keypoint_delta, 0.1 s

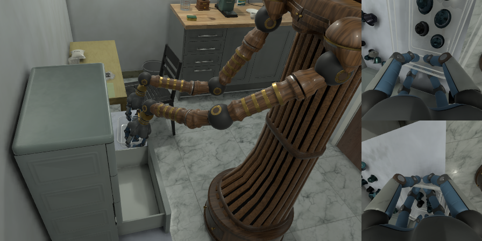R -222 1128 1357, -28 95 -10, 74 15 -66, 15, tips 0 -17 179, 17 0 179, 0 17 179, -17 0 179. L -195 1127 1136, -37 93 1, 48 18 86, 21, tips 0 19 179, 22 0 179, 0 -22 179, -22 0 179. Camera 1909, 5 64 77, 100 -7 0

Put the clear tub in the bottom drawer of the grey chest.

R500500500506501495494499505t500504500i494500500m500495500r505500500 L500500500495498492504502508t500495500i494500500m500506500r506500500
